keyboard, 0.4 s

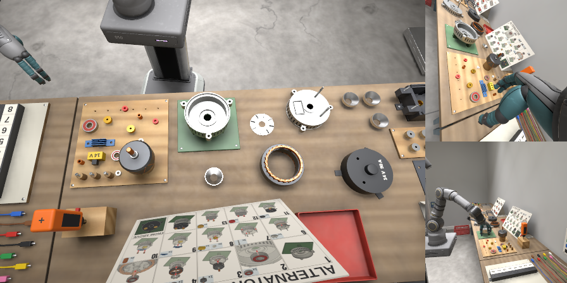R -438 472 369, 0 100 1, 64 0 -77, 62, tips 13 3 104, 18 77 105, 3 77 105. Base. Camera 674, 1 94 35, 100 -1 0

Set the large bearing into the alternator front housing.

> d29 f84 s43 q14
